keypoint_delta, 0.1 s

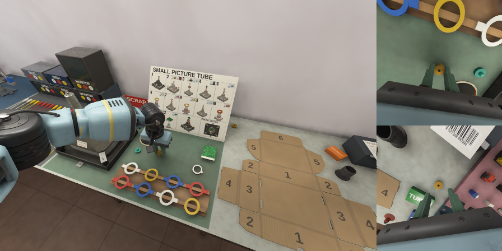R 751 484 184, 0 100 0, 89 0 46, 42. L -124 530 379, -1 100 1, -97 -1 26, 23. Base. Head 0 44. Camera 554, 0 70 72, 100 0 0

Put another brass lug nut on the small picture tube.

R500508499 L492469493503500489497500511
